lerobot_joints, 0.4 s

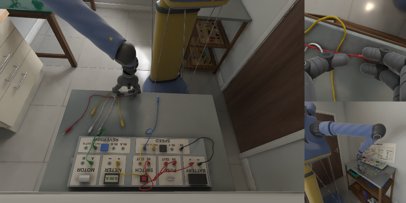R joints 73 70 -115 122 -63 -30 48, 447 -470 20, -1 -13 -99, -1 99 -13, 20, tips 0 -22 159, 15 21 160, -15 20 160. Torso joints 872. Base. Camera 961 -482 793, -49 17 -86, 21 97 8
{"j1.pos": 73.4, "j2.pos": 70.0, "j3.pos": -115.1, "j4.pos": 122.0, "j5.pos": -62.9, "j6.pos": -30.4, "j7.pos": 48.2, "grip.pos": 13, "thumb_x.pos": 0.0, "thumb_y.pos": -22.4, "thumb_z.pos": 159.1, "index_x.pos": 15.2, "index_y.pos": 20.9, "index_z.pos": 160.2, "middle_x.pos": -15.2, "middle_y.pos": 20.3, "middle_z.pos": 159.9, "t1.pos": 872.2, "forward.pos": 0.0, "left.pos": 0.0, "turn_left.pos": 0.0}

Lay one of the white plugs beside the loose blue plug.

{"j1.pos": 73.7, "j2.pos": 69.5, "j3.pos": -116.3, "j4.pos": 121.3, "j5.pos": -61.7, "j6.pos": -30.5, "j7.pos": 47.8, "grip.pos": 14, "thumb_x.pos": 0.0, "thumb_y.pos": -23.1, "thumb_z.pos": 159.3, "index_x.pos": 15.2, "index_y.pos": 20.8, "index_z.pos": 160.2, "middle_x.pos": -15.2, "middle_y.pos": 20.7, "middle_z.pos": 159.4, "t1.pos": 871.6, "forward.pos": 0.0, "left.pos": 0.0, "turn_left.pos": 0.0}
